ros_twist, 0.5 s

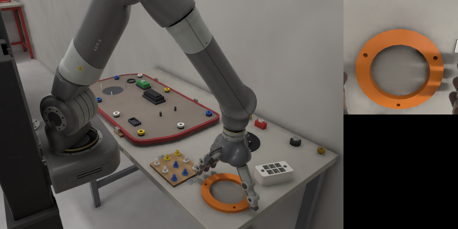R 426 -252 897, 0 1 -100, -10 100 1, 152, tips 0 -100 171, 30 98 173, 0 98 174, -30 98 173. Base. Camera -54 -757 1516, 43 76 -48, 86 -51 -2

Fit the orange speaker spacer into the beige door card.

twist: {linear: {x: -0.001, y: 0.000, z: -0.026}, angular: {x: 0.00, y: 0.00, z: 0.00}}
gripper: {position: 0.152}
thumb: {thumb_x: 0.000, thumb_y: 0.009, thumb_z: 0.007}
index: {index_x: 0.000, index_y: -0.017, index_z: 0.009}
middle: {middle_x: 0.000, middle_y: -0.019, middle_z: 0.009}
ring: {ring_x: 0.000, ring_y: -0.017, ring_z: 0.009}
cmd_vel: {linear: {x: 0.000, y: 0.000}, angular: {z: 0.000}}
